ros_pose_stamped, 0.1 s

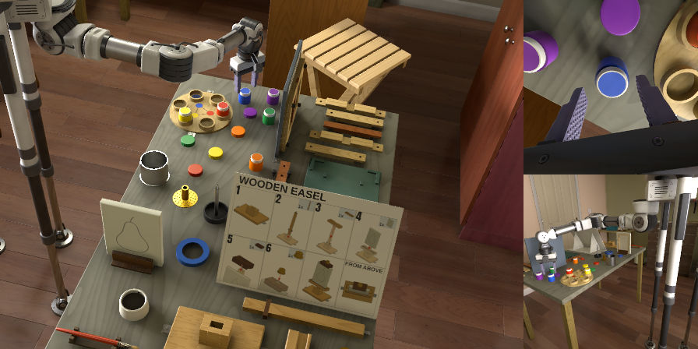R 818 68 65, 1 0 -100, -91 -42 -1, 56. Base. Camera 397 -1685 1452, 20 68 -71, 98 -20 8
pose: {position: {x: 0.8178, y: 0.0682, z: 0.0651}, orientation: {x: -0.843, y: 0.538, z: -0.004, w: 0.001}}
gripper: {position: 0.0564}
base: {forward: 0.0000, left: 0.0000, turn_left: 0.000}

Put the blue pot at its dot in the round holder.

pose: {position: {x: 0.8170, y: 0.0660, z: 0.0457}, orientation: {x: -0.843, y: 0.538, z: -0.004, w: 0.001}}
base: {forward: -0.0001, left: -0.0002, turn_left: 0.000}
